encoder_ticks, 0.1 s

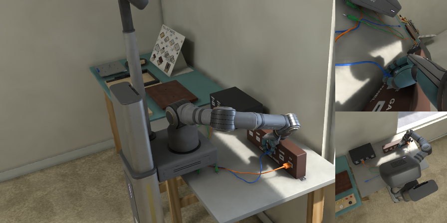R joints 80 73 67 92 -33 74 -110, 401 -147 62, 4 2 -100, -19 98 1, 9, tips 15 32 104, 22 53 106, 6 54 106. Torso joints 573. Base. Camera -466 -1385 1080, 28 84 -46, 92 -38 -12
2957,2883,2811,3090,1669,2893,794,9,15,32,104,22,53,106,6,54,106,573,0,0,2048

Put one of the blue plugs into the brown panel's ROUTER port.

2936,2890,2810,3057,1668,2894,793,0,15,45,98,18,39,102,5,41,101,573,0,0,2048
